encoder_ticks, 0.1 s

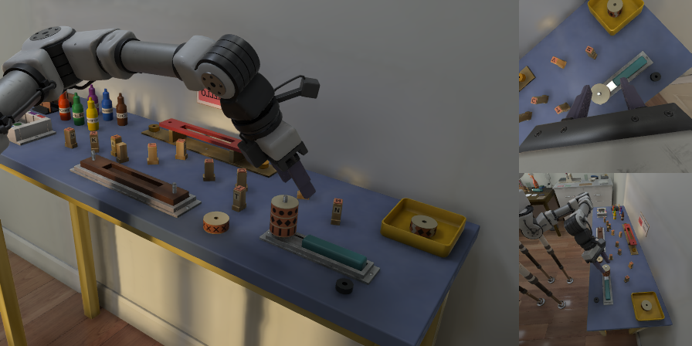R joints -38 101 75 123 102 82 -68, 700 -207 120, 49 -20 -85, -34 -94 2, 52. Torso joints 522. Camera 135 -619 475, 68 59 -44, 67 -74 5
1613,3198,2903,3445,3205,2986,1276,52,522

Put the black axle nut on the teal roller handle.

1735,3223,2923,3341,3114,3045,1225,47,522
